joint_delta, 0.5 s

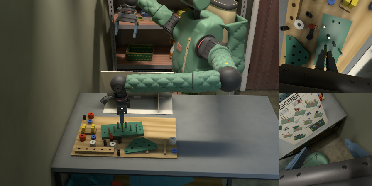R joints 139 41 -102 127 -67 67 -135, 549 -21 329, 33 27 -90, 64 -77 0, 110. L joints 117 60 -116 96 102 -86 14, 792 454 95, 0 0 -100, -33 -95 0, 7. Torso joints 445. Base. Camera 1322 1781 1140, -36 -77 -53, -90 44 -2

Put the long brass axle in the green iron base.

L488502500504492510502493 B500500500
